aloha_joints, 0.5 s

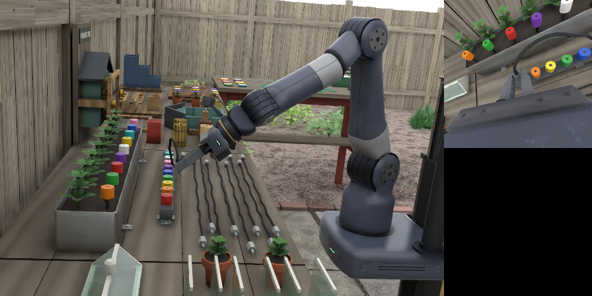R joints -25 22 93 -48 27 69, 596 164 129, 76 -2 -64, -10 -99 -8, 15. Torso joints 388. Base. Camera 626 1259 472, -11 -96 -26, -99 9 7
[-0.429, 0.384, 1.618, -0.844, 0.465, 1.204, 0.14, 0.388, 0.000, 0.000, 0.000]

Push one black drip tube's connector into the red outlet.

[-0.407, 0.459, 1.638, -1.206, 0.367, 1.459, 0.00, 0.388, 0.000, 0.000, 0.000]
